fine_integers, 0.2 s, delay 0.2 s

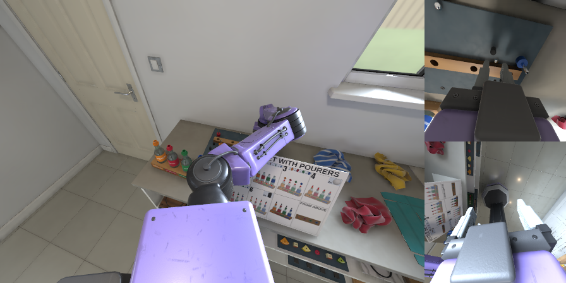R 484 -73 432, 0 0 -100, 0 -100 0, 94. L 403 687 63, -1 -1 -100, 92 -39 0, 27. Base. Head 85 46. Camera 58 81 702, 6 69 -72, 100 -9 0
48392,-7252,43244,-31412,21,-1,9400,40347,68681,6336,26138,17384,-159,2725,0,0,0,14826,7985

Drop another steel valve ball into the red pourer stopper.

48335,-7319,43270,-31411,28,4,9400,40583,68832,4885,26103,17470,18,2725,9,-4,-2,14807,7980
